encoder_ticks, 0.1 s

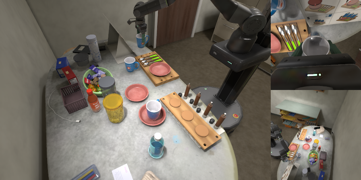R joints 37 67 45 0 69 -35, 573 -469 153, 0 1 -100, -4 -100 -1, 81. Torso joints 514. Base. Camera 1053 553 748, -25 -64 -73, -91 41 -5
2471,2810,2558,2053,2829,1647,81,514,0,0,2048

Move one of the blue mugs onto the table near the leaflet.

2509,2855,2531,2050,2805,1482,71,514,0,0,2048
